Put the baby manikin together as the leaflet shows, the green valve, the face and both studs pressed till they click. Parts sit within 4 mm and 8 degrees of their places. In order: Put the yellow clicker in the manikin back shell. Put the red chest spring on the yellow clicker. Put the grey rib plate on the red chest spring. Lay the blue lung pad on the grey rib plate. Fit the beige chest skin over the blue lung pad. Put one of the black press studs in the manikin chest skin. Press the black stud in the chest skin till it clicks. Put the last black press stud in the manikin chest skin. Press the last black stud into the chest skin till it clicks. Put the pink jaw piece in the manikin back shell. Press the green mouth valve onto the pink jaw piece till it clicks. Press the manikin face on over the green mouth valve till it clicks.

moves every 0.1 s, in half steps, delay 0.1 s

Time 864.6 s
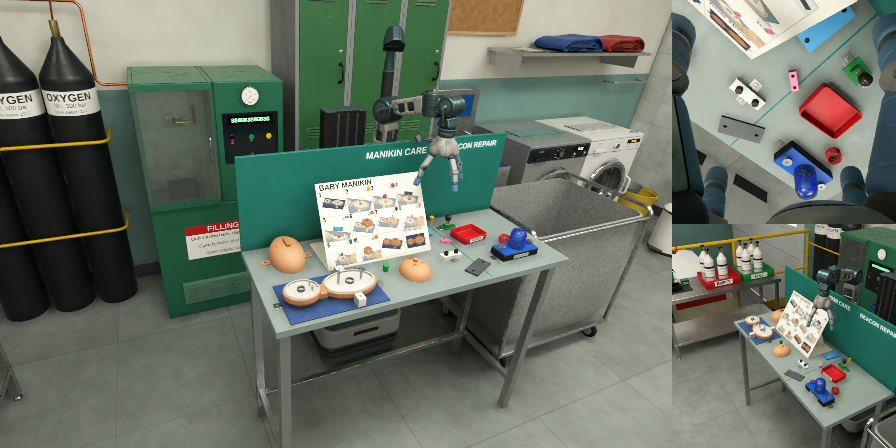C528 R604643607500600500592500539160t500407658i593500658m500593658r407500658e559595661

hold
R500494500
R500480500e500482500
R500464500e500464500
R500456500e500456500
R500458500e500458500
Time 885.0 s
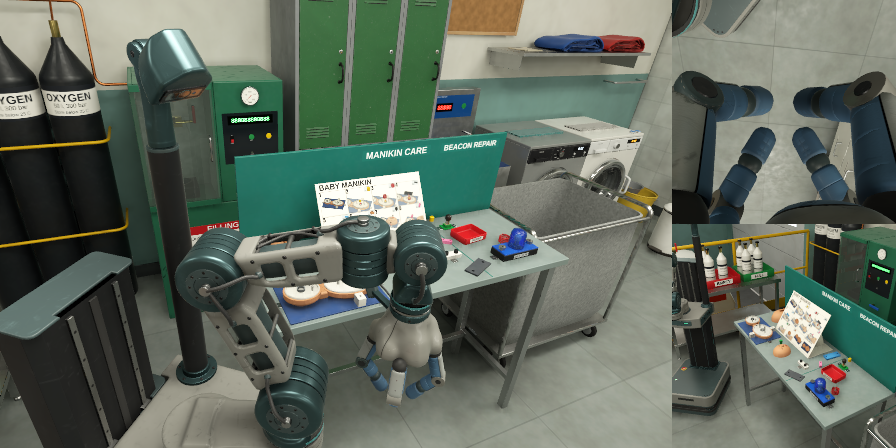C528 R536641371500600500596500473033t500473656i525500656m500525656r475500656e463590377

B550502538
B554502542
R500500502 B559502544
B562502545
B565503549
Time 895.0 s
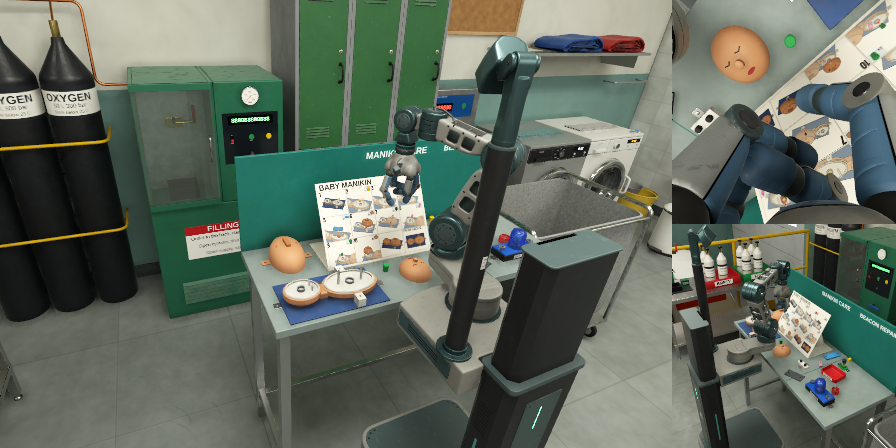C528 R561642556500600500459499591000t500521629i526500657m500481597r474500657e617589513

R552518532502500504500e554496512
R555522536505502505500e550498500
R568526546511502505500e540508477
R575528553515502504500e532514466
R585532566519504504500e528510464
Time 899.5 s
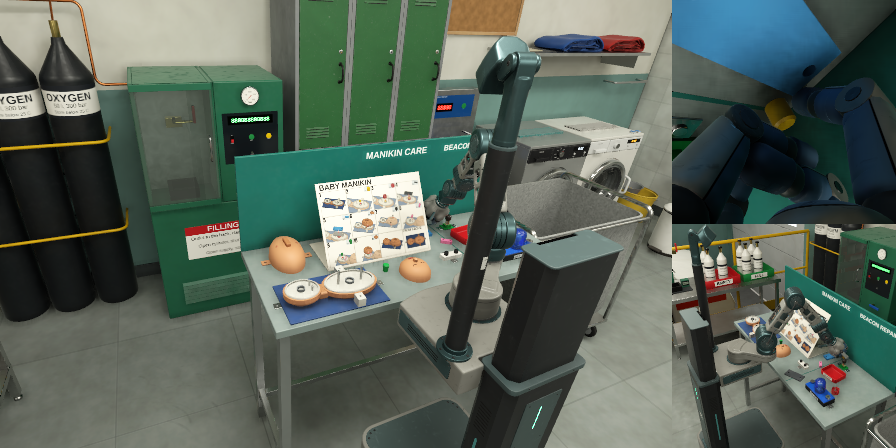C528 R607704645480579559476438575000t500521629i520500658m500481596r480500658e625596563

Ri487500497r513500497
Ri485500495r515500495
Ri484500494r516500494
Rr516500493
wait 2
R500488502
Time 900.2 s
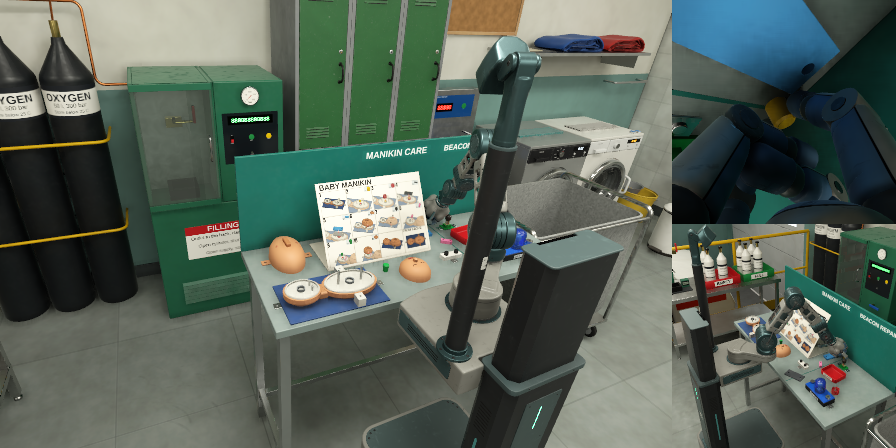C528 R607704645480578559476438575000t500521629i517500661m500481596r483500661e625596563

R500472500
R502446496500496498500
R506424485498492498500
R516404462496488498500
R520396435496486497500e533462391
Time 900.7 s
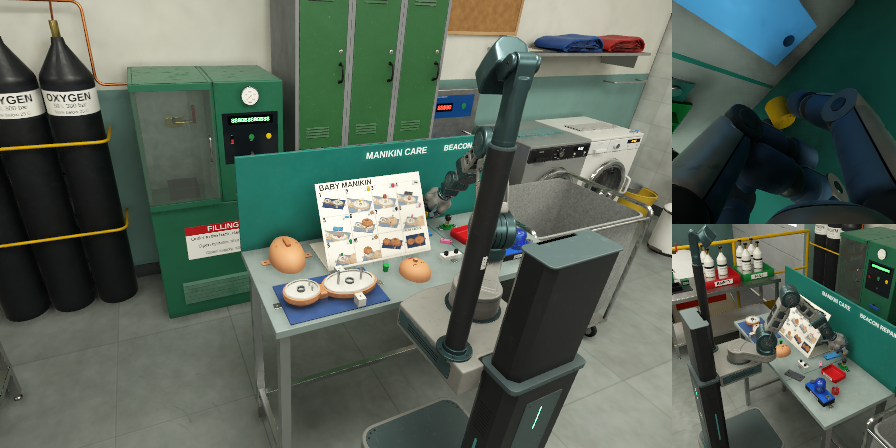C528 R608694644479579558474439575000t500521629i517500661m500481596r483500661e626591555

R517406405496482497500e535468375
R510424386496480498500
R493444374496476498500
R476458368494474499500
R460472368494474499500
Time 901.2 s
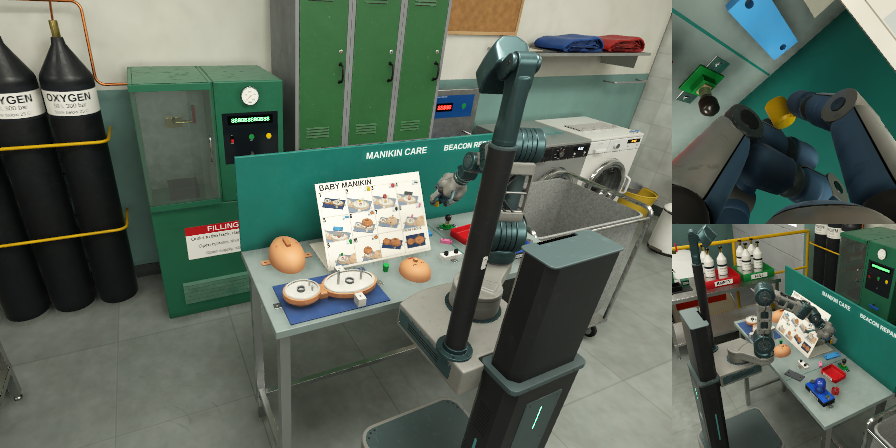C528 R610671619473581552461441571000t500521629i517500661m500481596r483500661e634584522

R448482371496474498500e535520389
R437488375496472498500e562522410
R431492377494470499500e579520436
R426498388496472500500e583516468
R421502399496474500500e581508500
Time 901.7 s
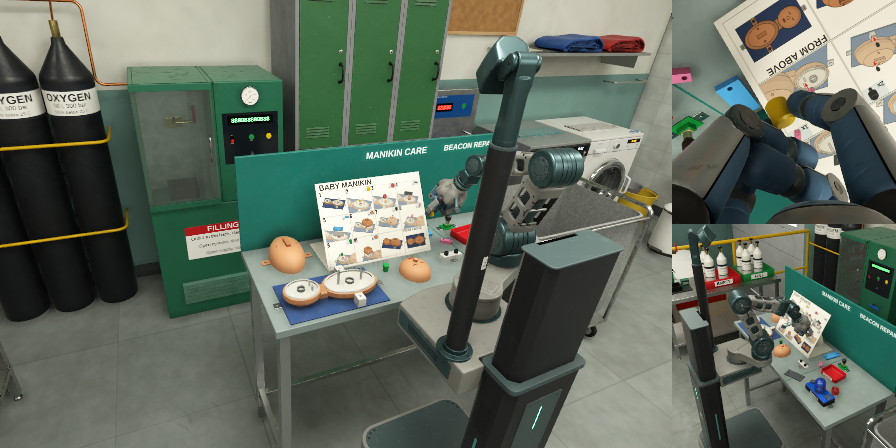C528 R596666585463583541444444561000t500521629i517500661m500481596r483500661e646589495

R416504401496474502500e570500532
R407506400498472502500e549490555
R400510401500472504500e516478567
R396514402500472504500e477474557
R392516406500474504500e445476547
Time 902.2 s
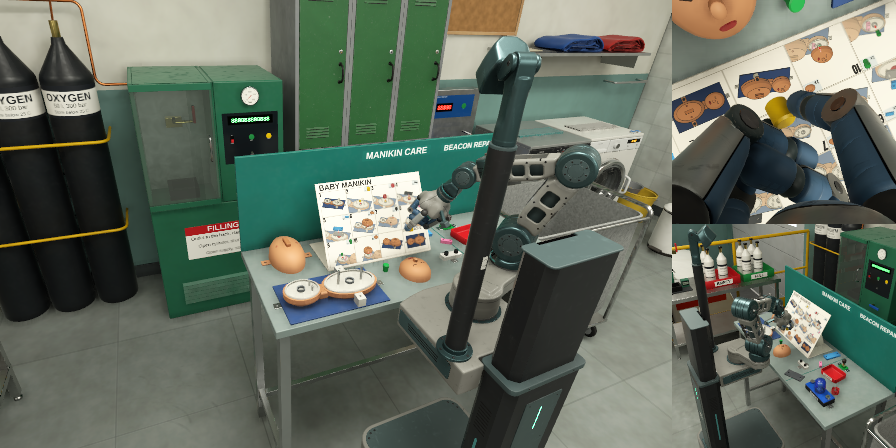C528 R572667558453583531432444546000t500521629i517500661m500481596r483500661e661588504

R390520408500474504500e427484547
R387524415501476506500e413490547
R386532419501478506500e397494549
R390542427503480506500e382500544
R397550434503482506500e377504529
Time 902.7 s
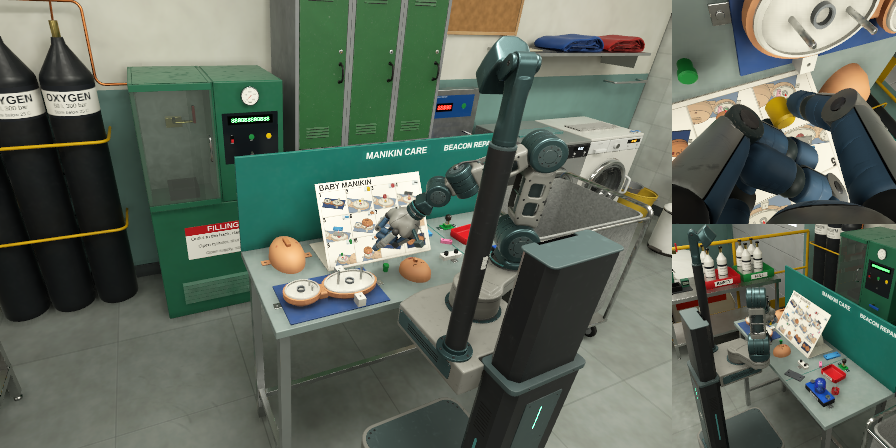C528 R542673535445581521425441530000t500521629i517500661m500481596r483500661e640584517

R422560451500486504500
R454566471500490504500
R480560488
R496546498
R500526500
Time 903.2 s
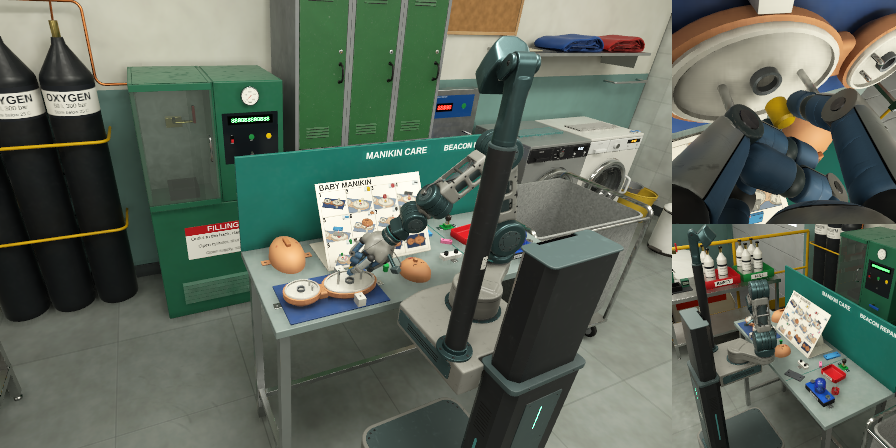C528 R525689524441579516424439522000t500521629i517500661m500481596r483500661e614587519

R500510500
hold
hold
hold
R500502500
R496504502502498500500
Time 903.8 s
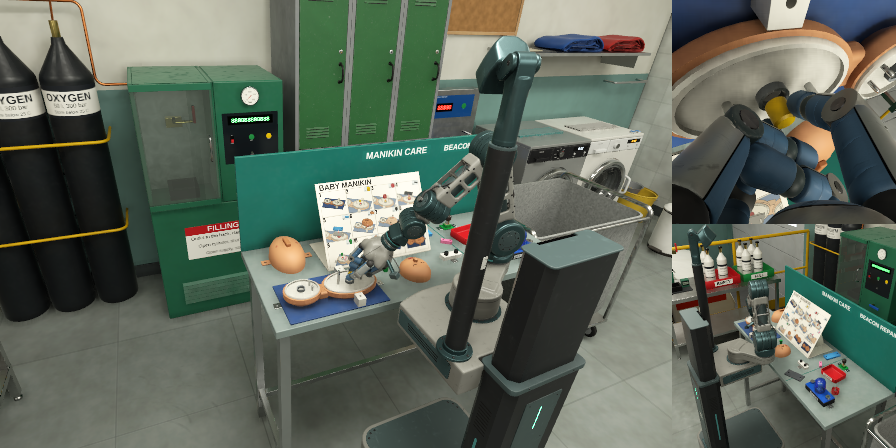C528 R525692524440579516424438521000t500521629i517500661m500481596r483500661e611588519

R496506502
R498506500
R500508500
R500510500
hold
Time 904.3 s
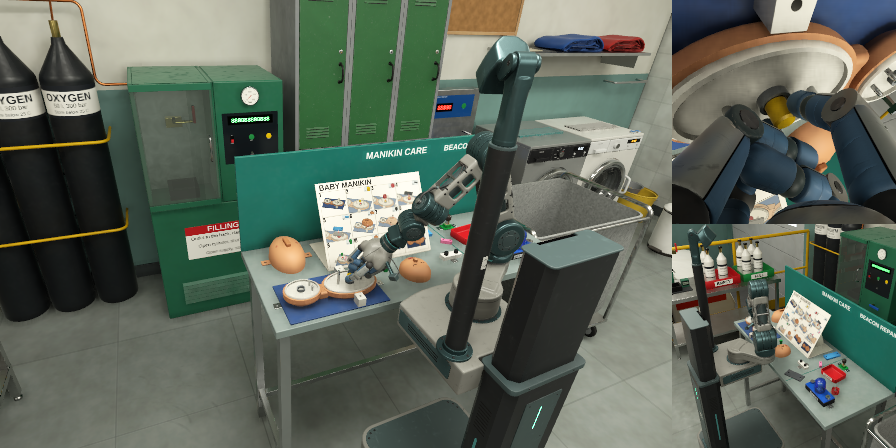C528 R524694525440579516424438520000t500521629i517500661m500481596r483500661e610588519

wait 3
Ri494500497r506500497
Ri505500500r496500500
Ri506500500r494500500
Ri506500501r494500501
Ri502500500r497500500
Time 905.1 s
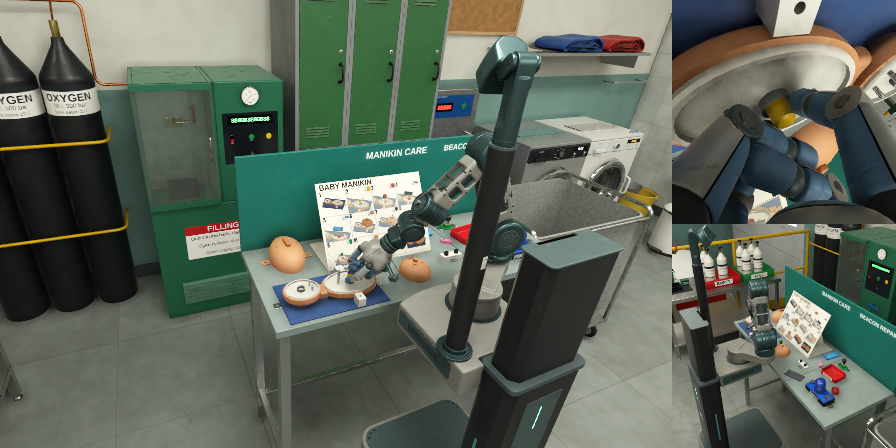C528 R524695525440579516424438520000t500521629i520500661m500481596r480500661e609588519

Ri500500498r500500498
Rr501500497
Ri500500497
Rr500500498
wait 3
R500490500
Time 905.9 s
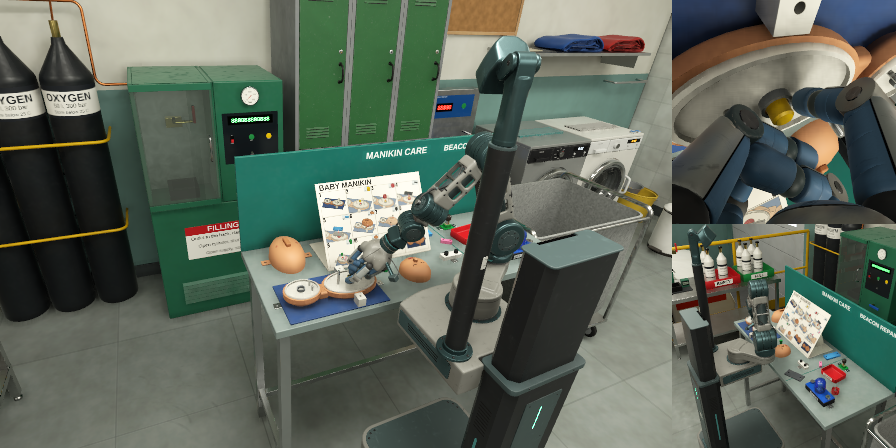C528 R524695525440579516424438520000t500521629i522500658m500481596r478500658e609588519

R500478500
R500462500
R500452500
R500458500
R500472500
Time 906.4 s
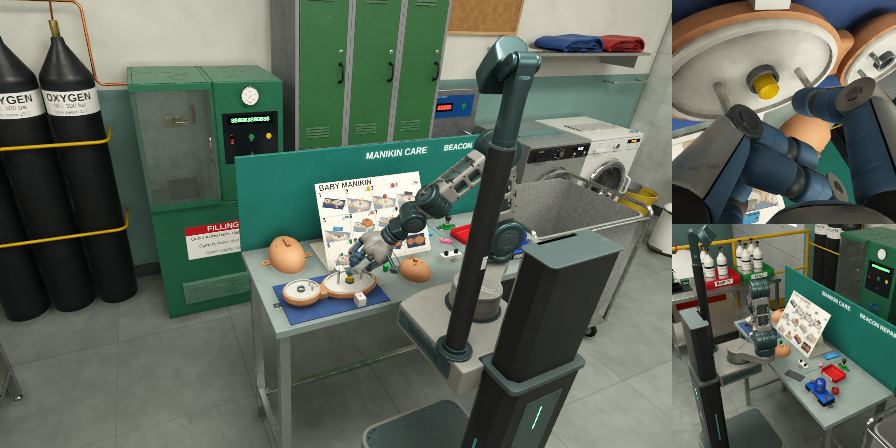C528 R524686525440579516424438520000t500521629i522500658m500481596r478500658e615586520

R500486500
hold
hold
hold
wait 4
R498488498t500477519i509500499m500532554r491500500
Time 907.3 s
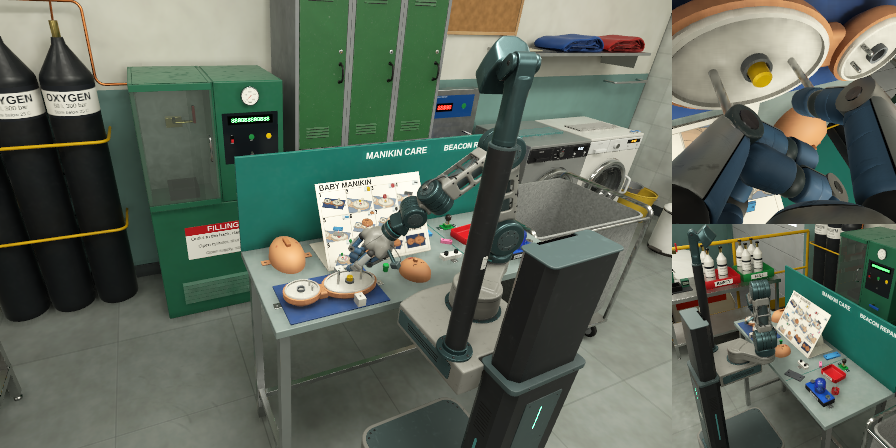C528 R524683525440579516424438520000t500521629i522500658m500481596r478500658e618586521

R494474501498500498500t500449528i513500499m500546558r486500500e510496515
R497464510498500496500m500547555e517494522
R505462524498500496500t500470508i507500500m500547541e528494519
R533466540497500494500m500527513
R565476555495500493500t500494501
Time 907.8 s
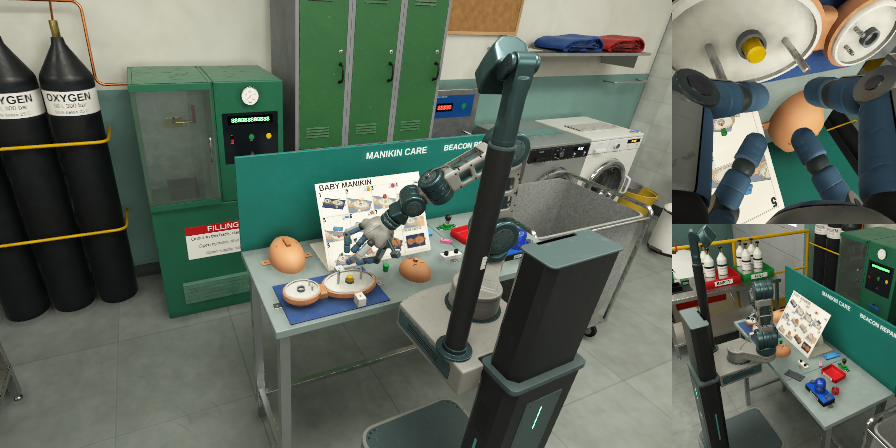C528 R525676528442580515423440521039t500468657i535500657m500526654r465500658e622585524

R593486567495502491500
R607490572492502487500
R613494569492500485500
R613496569492500485500e549500438
R613500569492502485500
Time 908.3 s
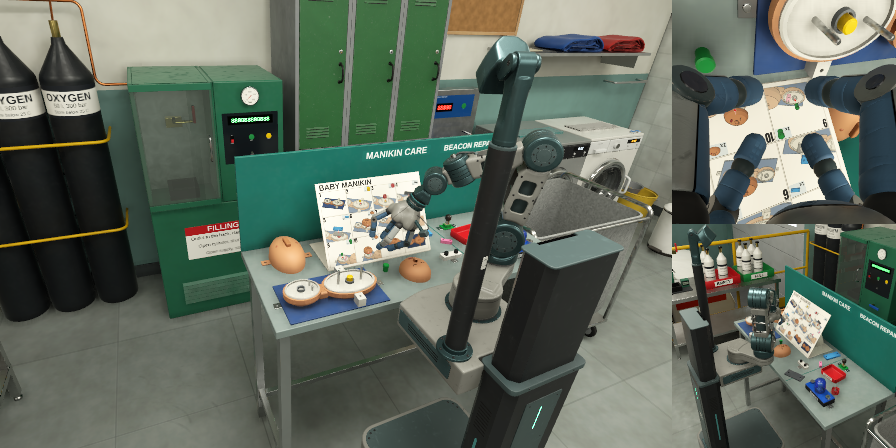C528 R555673547452587509416451525051t500465658i535500657m500535657r464500658e646585515

R617500567490502483500
R615502567490500481500
R615504569490502481500
R617506567490502481500
R617506567490502481500
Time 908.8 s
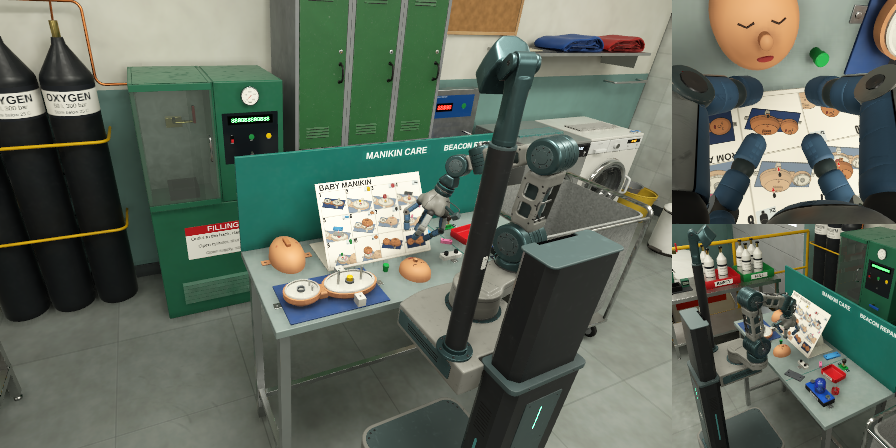C528 R586673564466594501410467530051t500465658i535500657m500535657r464500658e645584509

R617508567490502481500
R617508567491502479500
R617510567491502479500
R617512565491502479500
R617512565492502481500e511514559
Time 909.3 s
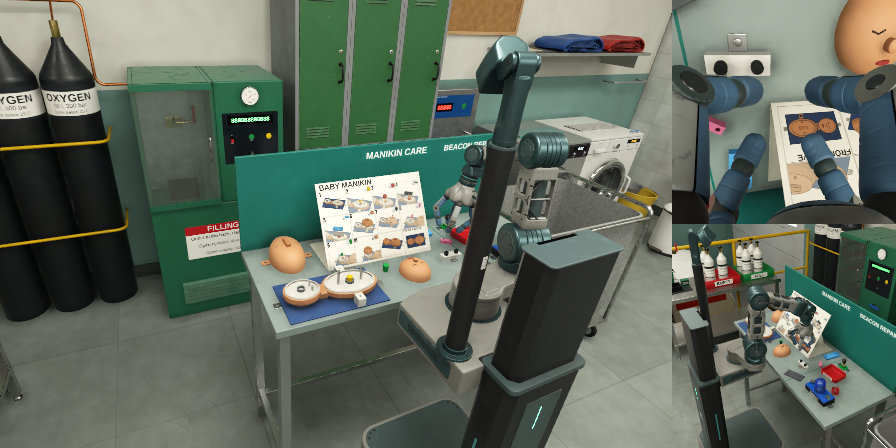C528 R615675579480598494407483533051t500465658i535500657m500535657r464500658e644585518

R617514565492502481500
R617516565492502481500
R615518565492502481500
R615522565494502481500
R616524563494502483500
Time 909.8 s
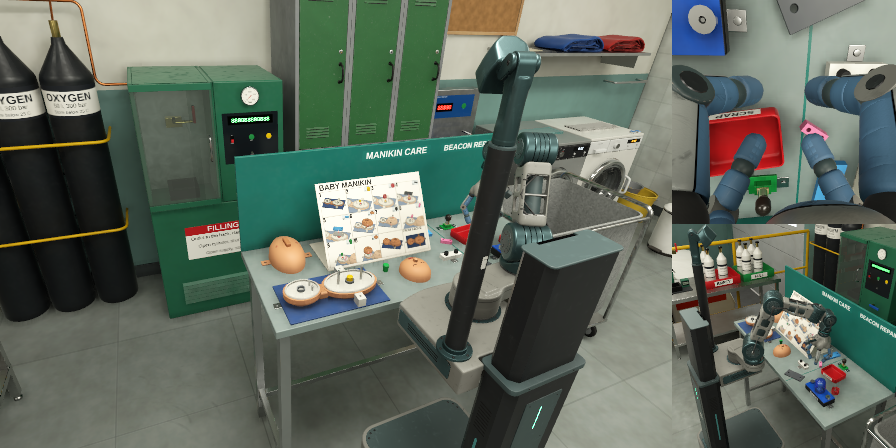C528 R647679595495599485406500535052t500465658i535500657m500535657r464500658e648590535

R614528563496502482500
R610534561496502484500
R595542553496500486500
R576546543497500488500
R546542529499500490500
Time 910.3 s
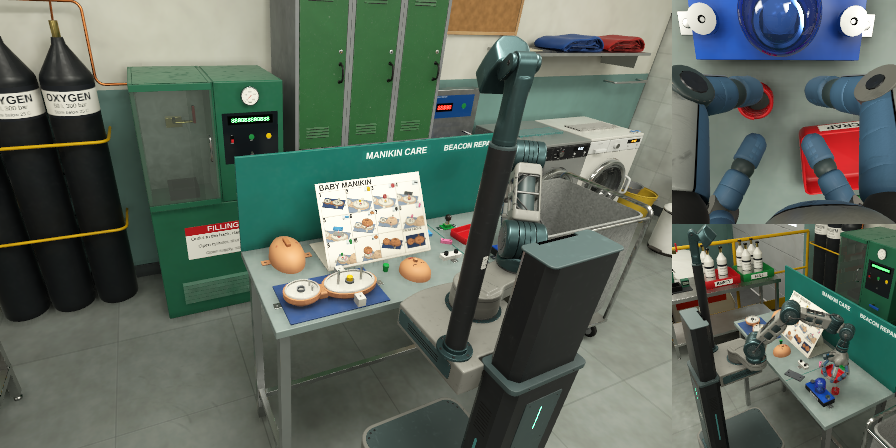C528 R676687609505598480407512535052t500465658i535500657m500535657r464500658e653601555

R520534516
R505518505501500494500
R500506502
hold
hold
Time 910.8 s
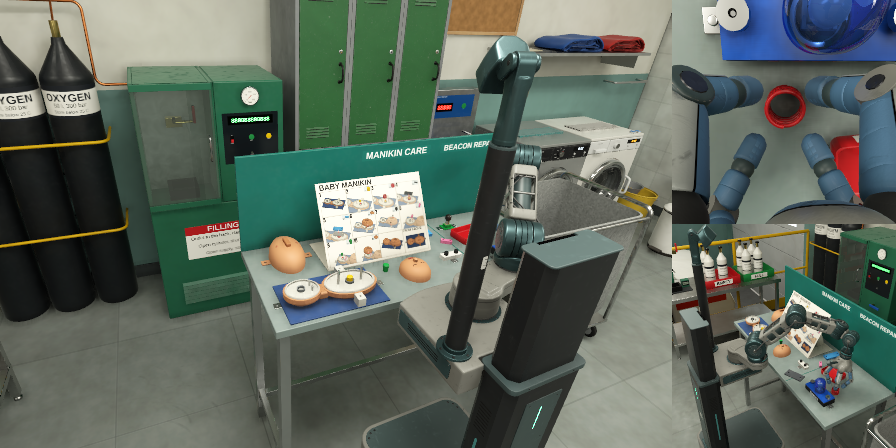C528 R681693612509597479408516536052t500465658i535500657m500535657r464500658e654607562

hold
hold
R498500502
hold
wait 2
R500508500
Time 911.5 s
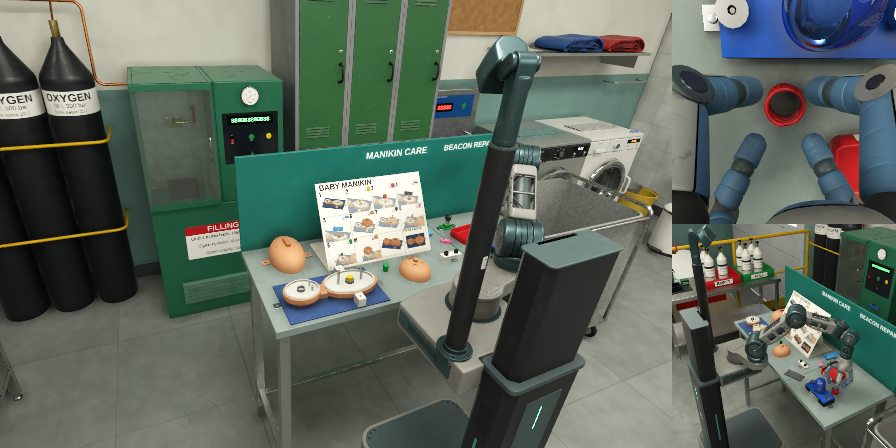C528 R681693612509597479408516535052t500465658i535500657m500535657r464500658e653607562

R500520500
R498534498500500502500e512518501
R498544498
R500538498
R500526500
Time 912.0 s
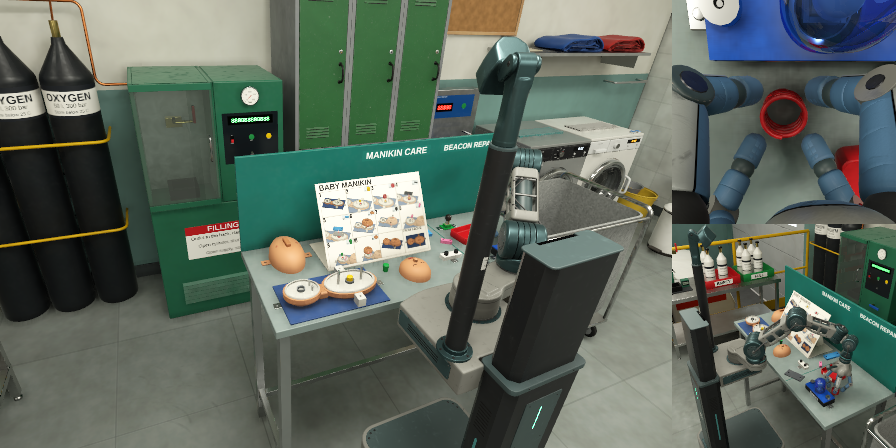C528 R681701612509597479408516535052t500465658i535500657m500535657r464500658e655610562

R500512500
hold
hold
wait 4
R502500500
hold
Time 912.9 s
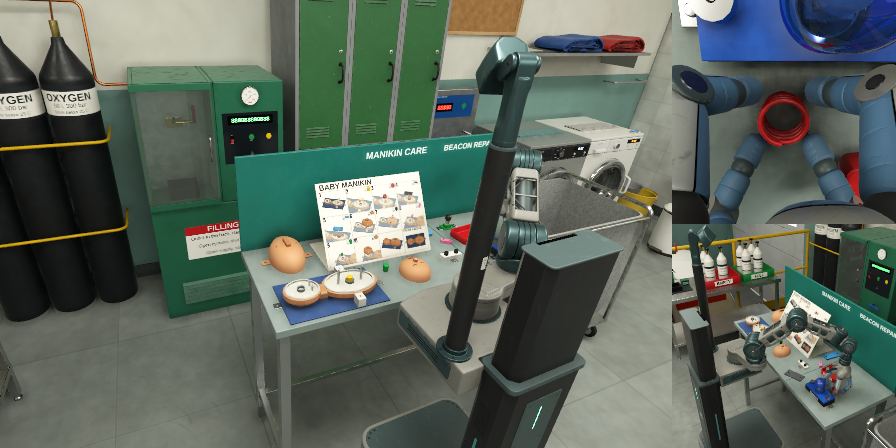C528 R681703612508598480408515536052t500465658i535500657m500535657r464500658e656611563

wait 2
Rt500506500i495500500m500495500r506500500
hold
Rt500506500m500495500
Rt500506500i495500500m500495500r506500500
Rt500506500i495500500m500495500r506500500
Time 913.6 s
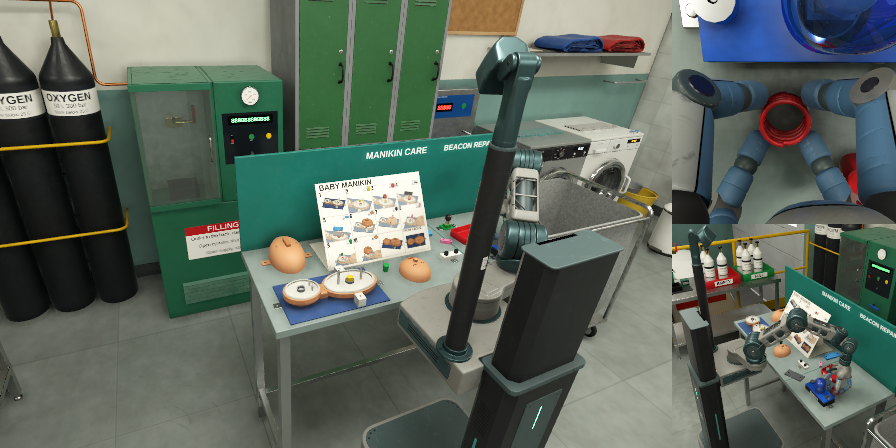C528 R681703612508598480408515536041t500471658i531500657m500531657r470500658e656611563

Rt500501500m500499500r506500500
Rt500504498i496500498m500495498r505500498
Rt500508496i489500495m500488495r511500494
Rt500513494i483500492m500481492r518500491
Ri482500492m500481491r519500491
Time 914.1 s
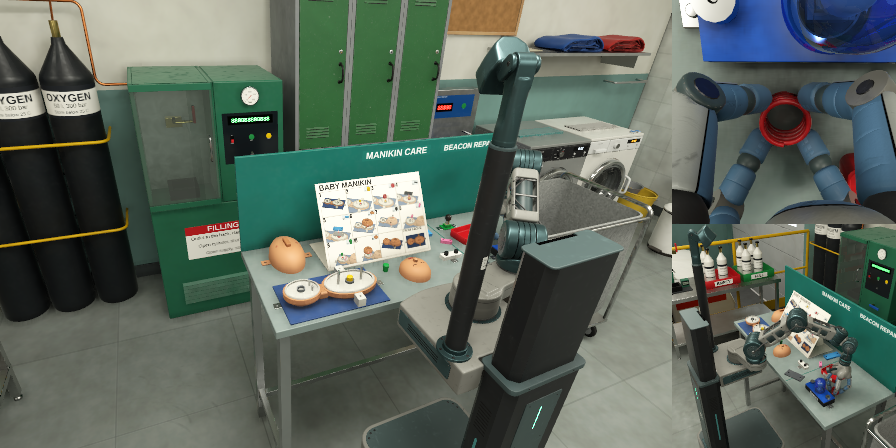C528 R681703612508598480408515536036t500474657i528500657m500529657r473500657e656611563

R498492498
R498478498m500481492
R487458493
R468440484
R438432469
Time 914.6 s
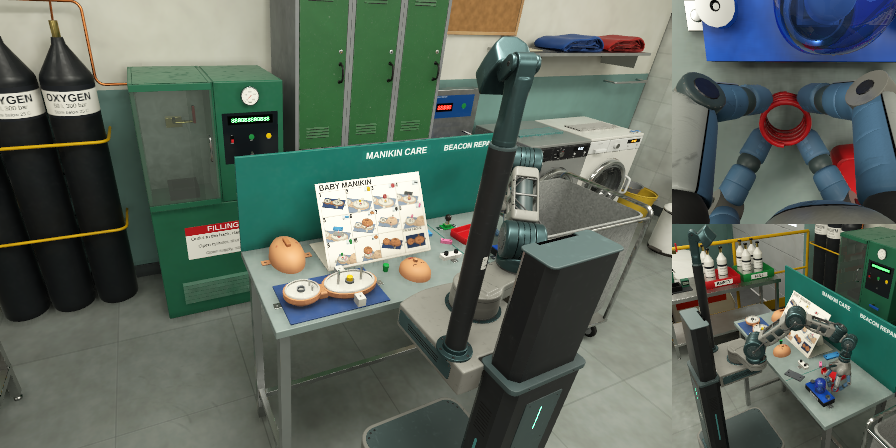C528 R679697611508598480408515536035t500474657i528500657m500528657r473500657e655608561

R408436455
R391446445
R382456440e464456432
R378464438e468464435
R378470436e471470441
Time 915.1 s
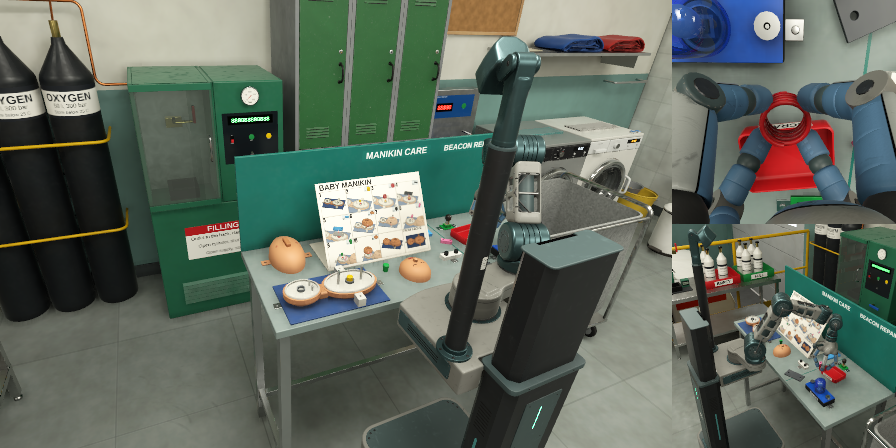C528 R649682596509598480408516536035t500474657i528500657m500528657r473500657e643593542

R376476436e473474447
R376478436
R377480434
R375484434
R375486434
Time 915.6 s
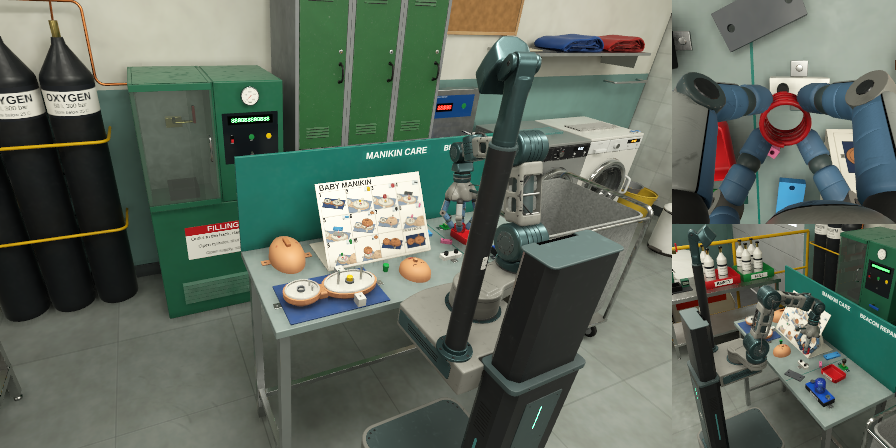C528 R620676581509598481408516536035t500474657i528500657m500528657r473500657e637588531

R375488434
R375490434496498502500
R375492434
R375494434
R375494432
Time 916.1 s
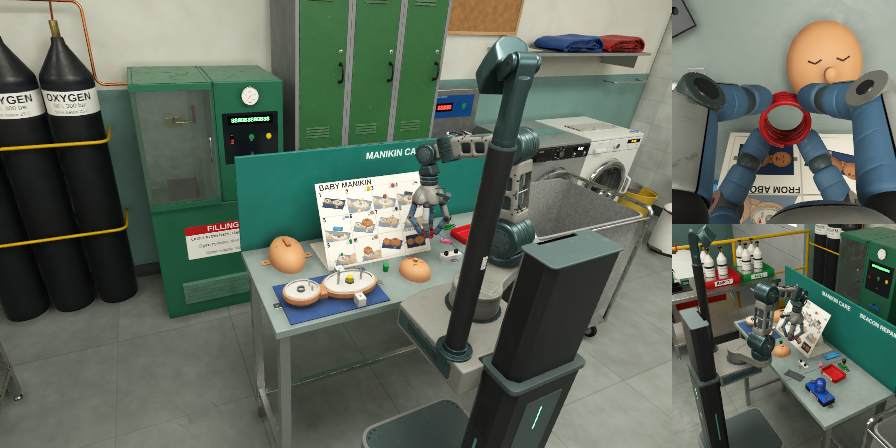C528 R587673564510598480408516535035t500474657i528500657m500528657r473500657e630586528

R375496432
R375498430
R375502430
R377504428e414516522
R377508428
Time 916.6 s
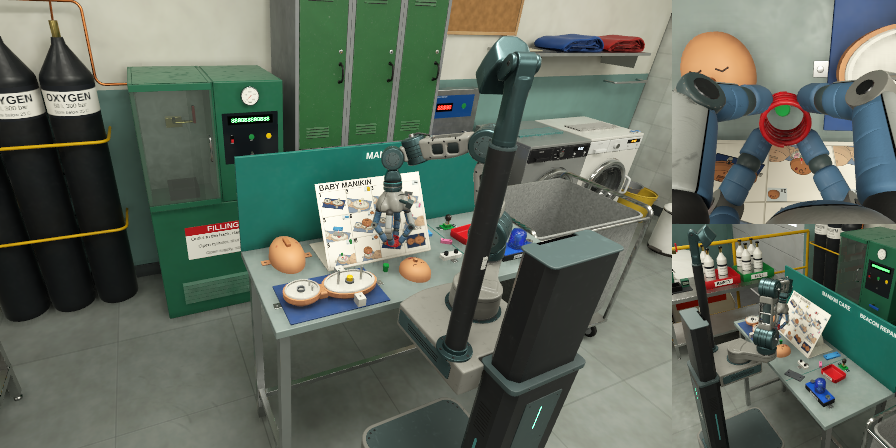C528 R555673546509597480408516535035t500474657i528500657m500528657r473500657e613586534

R380514426
R387524429
R404536435
R432548452
R462562472
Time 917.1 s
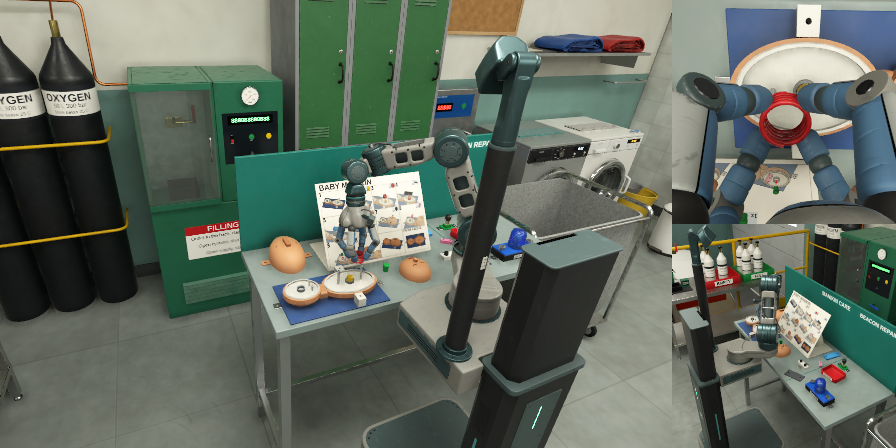C528 R526679527509597479408516534035t500474657i528500657m500528657r473500657e588591536

R485562490
R496548498
R500530500
hold
R500502500
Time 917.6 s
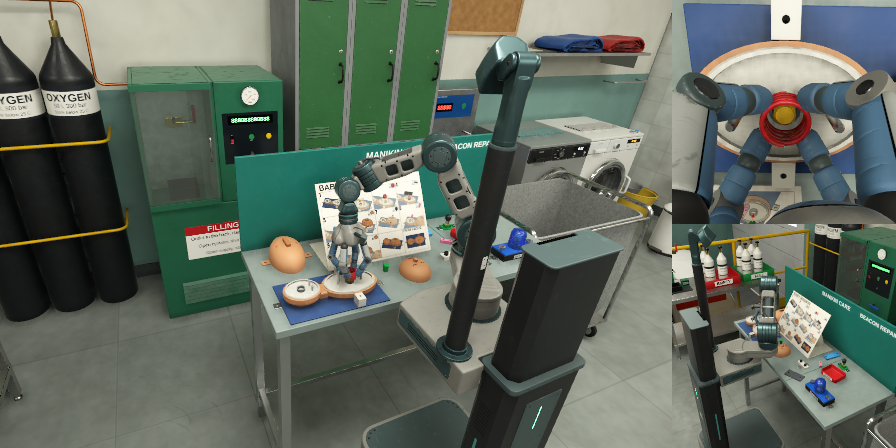C528 R523691525509597479408516535035t500474657i528500657m500528657r473500657e580595535

hold
hold
R500500500500498500500
R500502500
R500506500
R500508500
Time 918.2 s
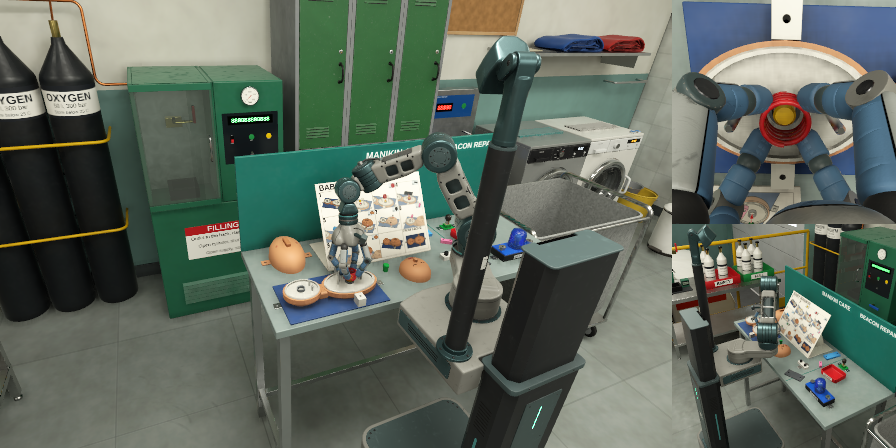C528 R523692525509597479407516534035t500474657i528500657m500528657r473500657e580595535

R500508500
R500510500
R502510500
R502510500
R500506500
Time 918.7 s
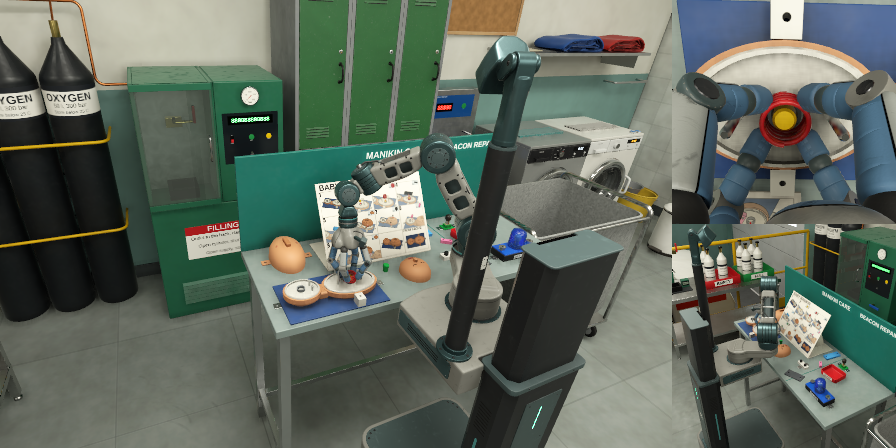C528 R523695525509597479407516534035t500474657i528500657m500528657r473500657e579595535

hold
R500502500
hold
hold
Rt500505498i491501497m500490496r509501496
R500504500t500499500i499500500m500499500r499500500
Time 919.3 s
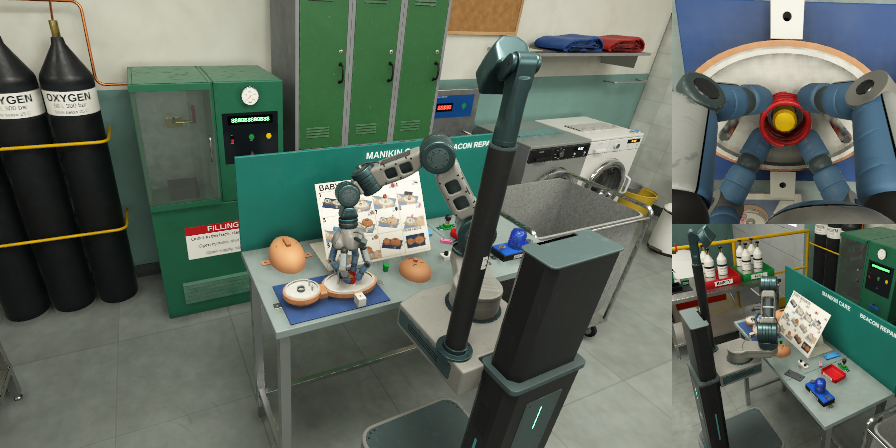C528 R523695525509597479407515534035t500474657i528500657m500528657r473500657e579595535

Rt500498500i502500500m500502500r498500500
R500498500t500497500i504500500m500504500r496500500
R500486500t500489500i511500500m500511500r490500500
R500472500t500478500i521500500m500521500r479500500
R502460500t500482500i516500500m500516500r483500500
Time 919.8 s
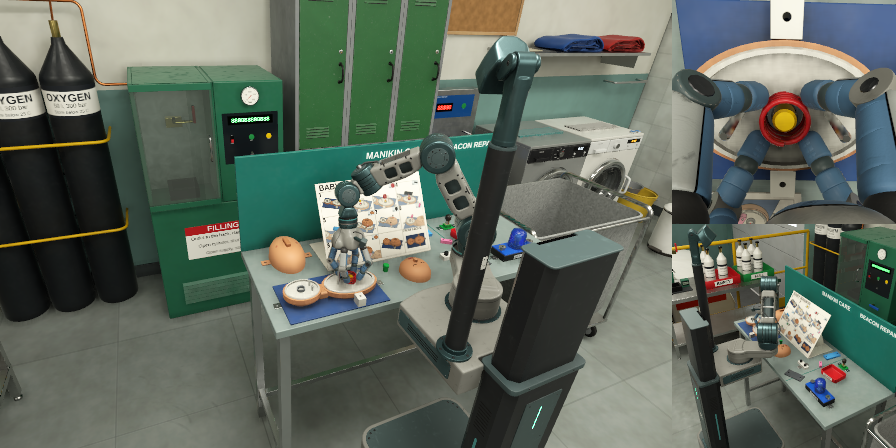C528 R523694525509597479407516534046t500468657i533500657m500533657r468500657e579595535

R508450503502498500500t500490500
R534446512502496502500t500498500
R565446520502494502500
R601454532502492504500
R622466540504490503500
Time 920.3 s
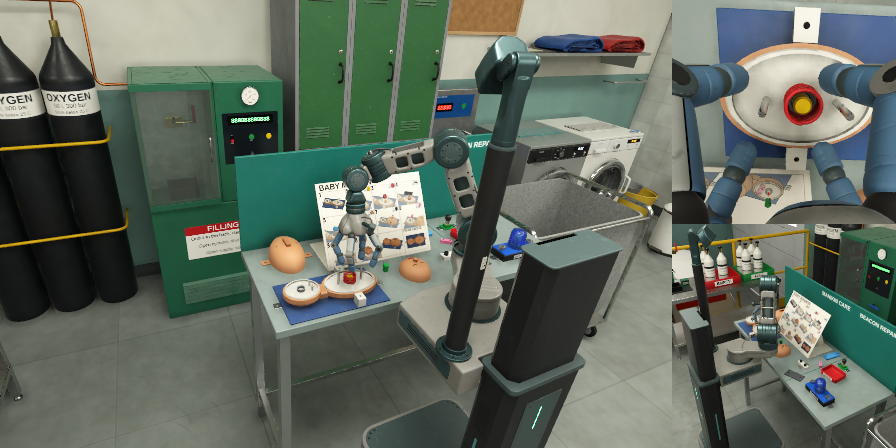C528 R530681527508598481406514532079t500451658i549500657m500549657r451500657e591590534

R632478543504490503500
R634486544504488503500
R636490546506486503500
R636494544508484503500
R636498544508484503500
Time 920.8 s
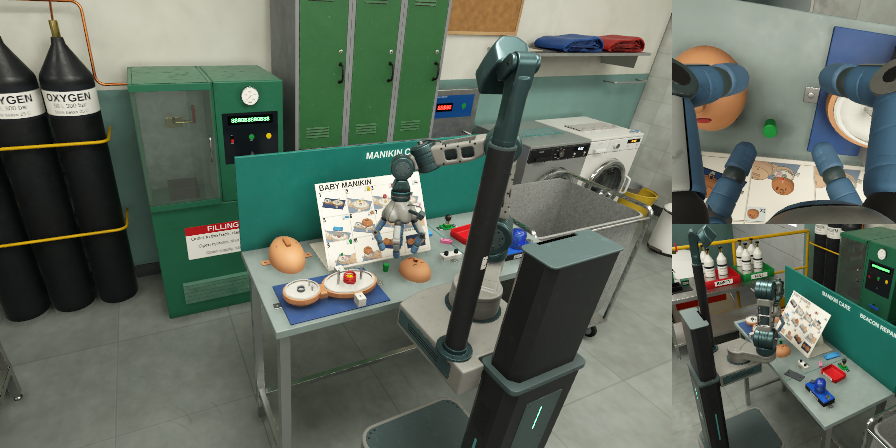C528 R564675539505599486403508522079t500451658i549500657m500549657r451500657e625584527

R636502544506486501500
R636508546506486501500
R634512546508484501500
R634516546508486501500
R634520544508486501500
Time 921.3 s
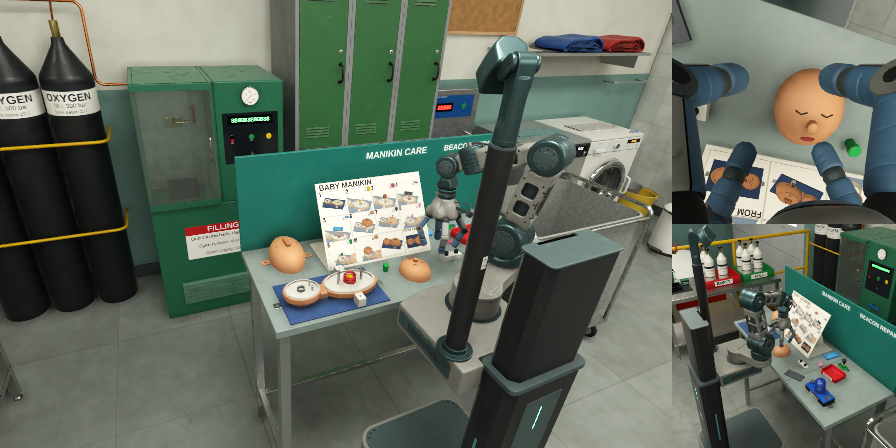C528 R601676550502600493400503509079t500451658i549500657m500549657r451500657e648586508

R632530545508488501500e504492463
R626542543508488501500e495488491
R609558535506490499500
R582566530506492499500
R547558519
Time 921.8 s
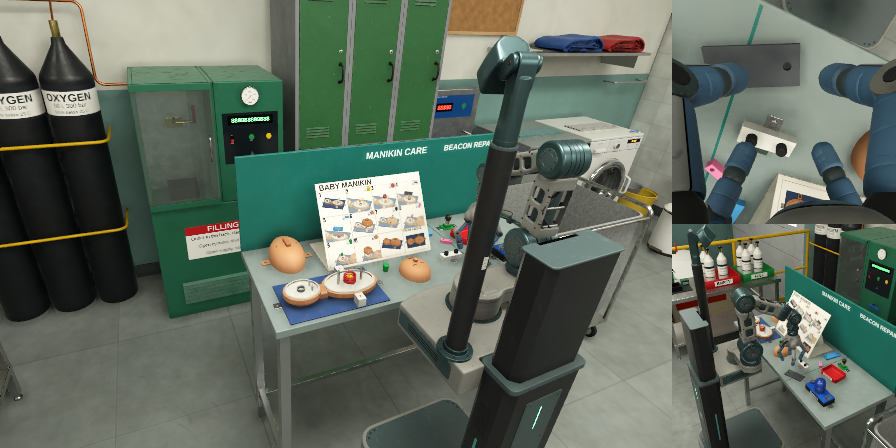C528 R636688562500600498400500497079t500451658i549500657m500549657r451500657e648584504

R521540508504498500500
R505522505
hold
hold
R500500500
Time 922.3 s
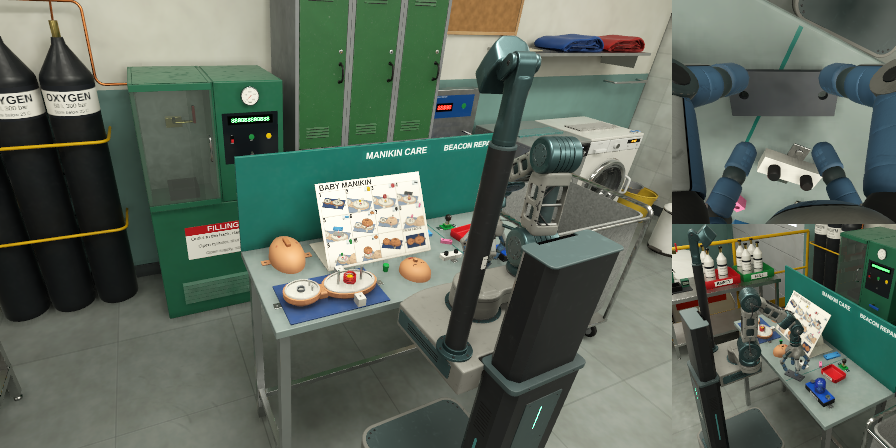C528 R640695564500600500400500495079t500451658i549500657m500549657r451500657e648584508

R500502500
R500508500
R500518500e503506512
R498534500e503510522
R500544500500502500500
R500538502
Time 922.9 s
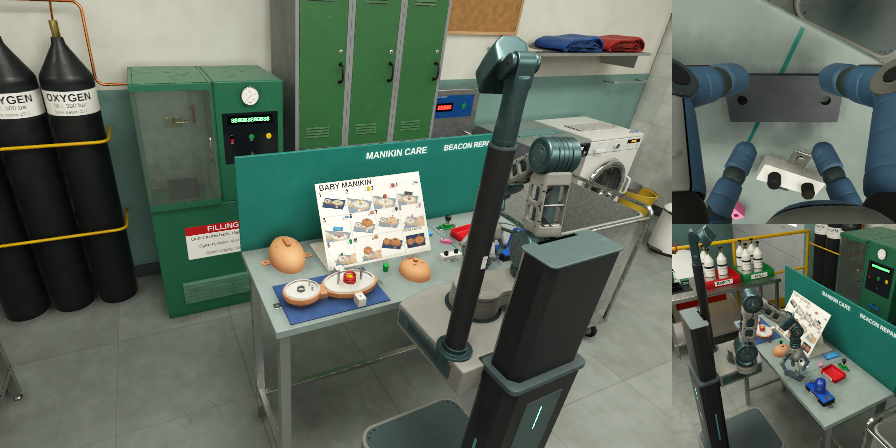C528 R640699564500600500400500495079t500451658i549500657m500549657r451500657e648586511

R500526502
R500512498502500500500
hold
hold
hold
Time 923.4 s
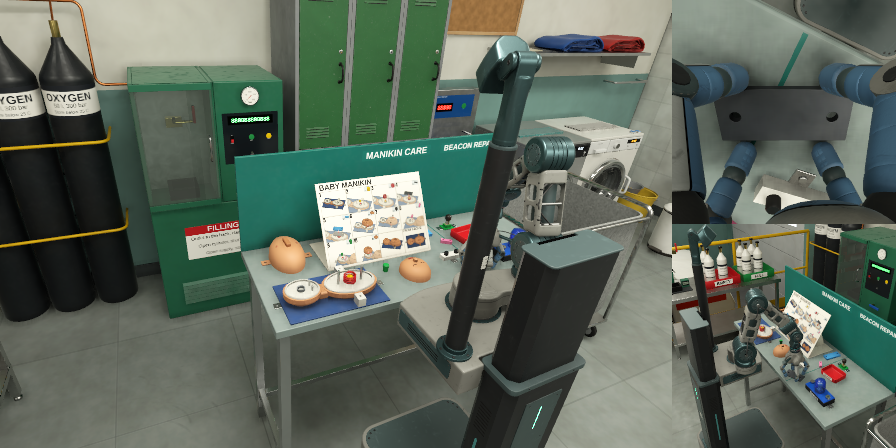C528 R640705564500600500400500496079t500451658i549500657m500549657r451500657e648587515

Rt500505500i495500500m500495500r505500500
hold
Rt500505500i495500500m500495500r505500500
Rt500501500i499500500m500499500r501500500
Rt500505499i493500499m500493499r507500499
Ri492500498m500491498r508500498
R500498500t500506499i491500498m500491498r509500498
